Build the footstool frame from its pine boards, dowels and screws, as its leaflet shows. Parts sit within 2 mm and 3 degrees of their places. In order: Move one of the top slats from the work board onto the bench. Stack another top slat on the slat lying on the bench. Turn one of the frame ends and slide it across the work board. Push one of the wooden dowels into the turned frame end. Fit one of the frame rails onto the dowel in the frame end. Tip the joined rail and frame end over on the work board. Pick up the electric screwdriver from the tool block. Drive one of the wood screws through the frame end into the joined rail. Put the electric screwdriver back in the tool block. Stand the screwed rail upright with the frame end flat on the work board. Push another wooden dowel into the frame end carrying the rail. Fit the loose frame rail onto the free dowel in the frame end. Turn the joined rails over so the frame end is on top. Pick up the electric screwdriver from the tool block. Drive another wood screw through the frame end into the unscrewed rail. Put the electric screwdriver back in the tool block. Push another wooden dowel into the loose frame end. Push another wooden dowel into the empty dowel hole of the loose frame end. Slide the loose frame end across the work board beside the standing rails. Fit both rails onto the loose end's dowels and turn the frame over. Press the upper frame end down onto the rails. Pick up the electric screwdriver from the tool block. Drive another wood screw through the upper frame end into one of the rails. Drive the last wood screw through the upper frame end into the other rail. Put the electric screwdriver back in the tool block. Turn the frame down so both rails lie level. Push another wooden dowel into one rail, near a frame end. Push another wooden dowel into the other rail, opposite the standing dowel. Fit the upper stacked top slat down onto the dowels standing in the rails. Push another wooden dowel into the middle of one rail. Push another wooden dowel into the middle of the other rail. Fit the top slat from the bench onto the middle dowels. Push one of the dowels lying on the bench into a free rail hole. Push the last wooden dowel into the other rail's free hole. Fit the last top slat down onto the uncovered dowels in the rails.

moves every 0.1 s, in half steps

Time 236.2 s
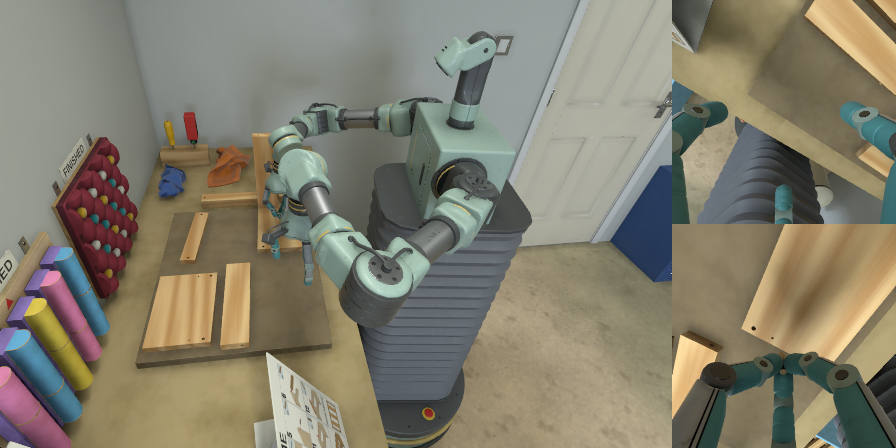C539 R466689489492600495599509512002t500490646i508504646m492504646e496640561 L493658409500600500403500526108t500562646i554469646m446469647e526610348

R426568434512488483500
R443570459507492487500
R468564479504494492500
R486552495
R500530503
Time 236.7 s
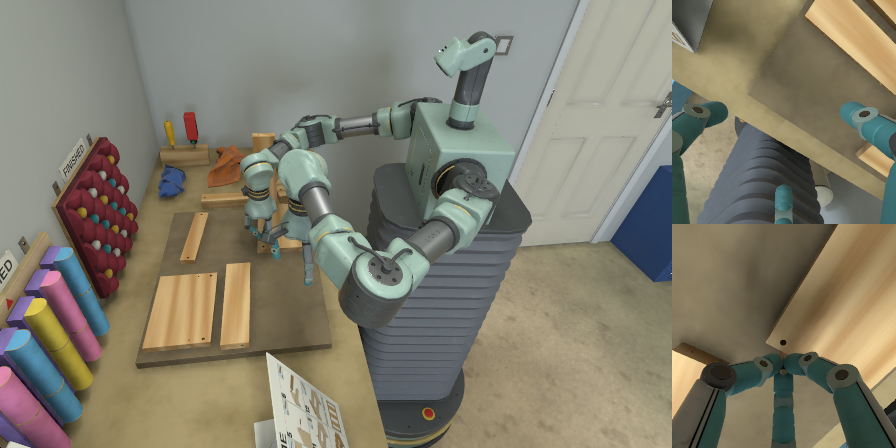C539 R457703481501600500598499517002t500490646i508504646m492504646e491643542 L493658409500600500403500526108t500562646i554469646m446469647e526610348

R502514503
hold
hold
hold
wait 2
R504498505
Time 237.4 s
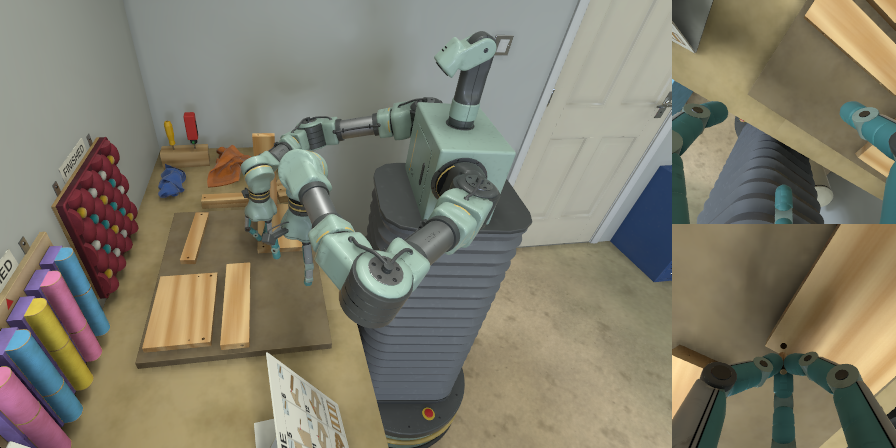C539 R456704481500600500598500517002t500490646i508504646m492504646e492644542 L493658409500600500403500526108t500562646i554469646m446469647e526610348

R502498506
hold
hold
hold
R502500503501500502500
R501504502
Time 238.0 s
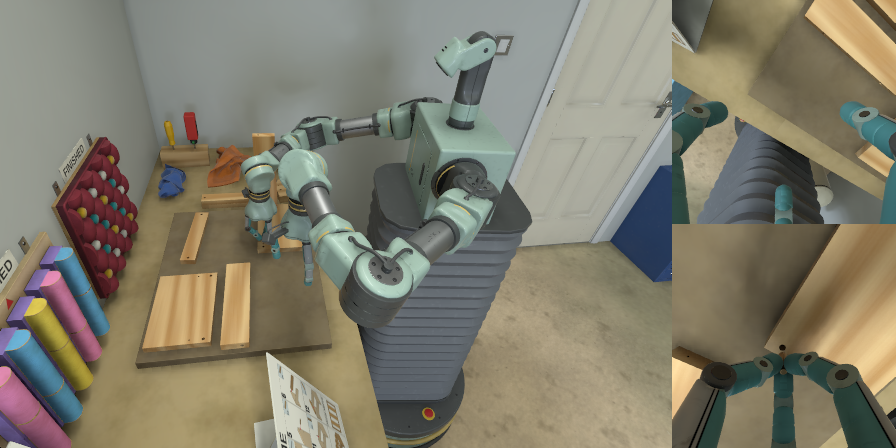C539 R456704481500600500598500517002t500490646i508504646m492504646e492644543 L493658409500600500403500526108t500562646i554469646m446469647e526610348

R501508502
R503510500
R504514502
R504516502
R502516503
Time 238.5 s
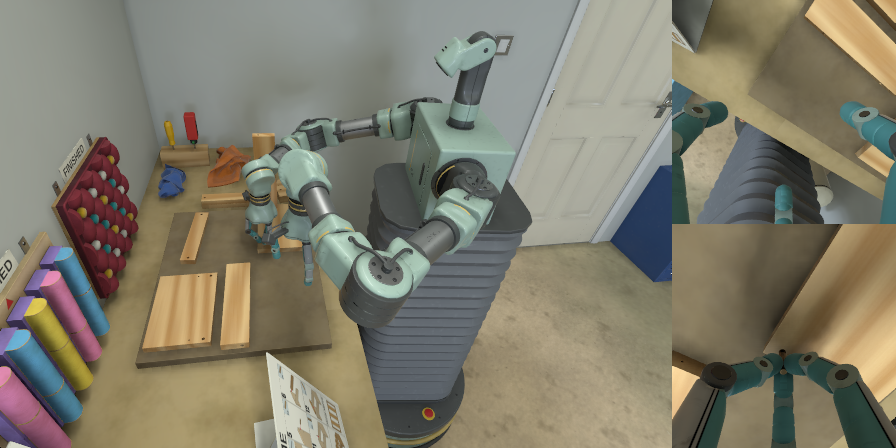C539 R456708481500600500598500517002t500490646i508504646m492504646e492646542 L493658409500600500403500526108t500562646i554469646m446469647e526610348

R501514502
hold
hold
hold
hold
R502500503t500506497i493496496m507495496
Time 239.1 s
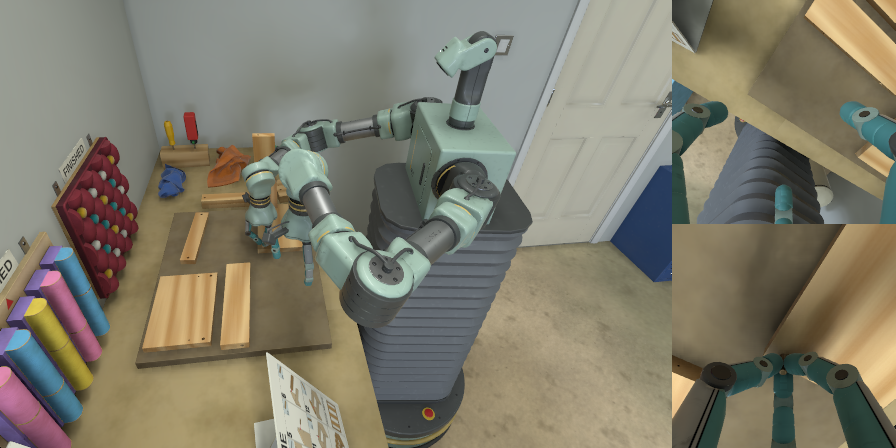C539 R456709481500600500598500517002t500490646i507504646m492504646e492647542 L493658409500600500403500526108t500562646i554469646m446469647e526610348

R502496503t500499500i499500500m501500500
R504484502t500498500i501501500m499501500
R504474502t500497500i502501500m498501500
R505466504t500497499i503502499m497502499
R508468504t500496500i506503500m495503500
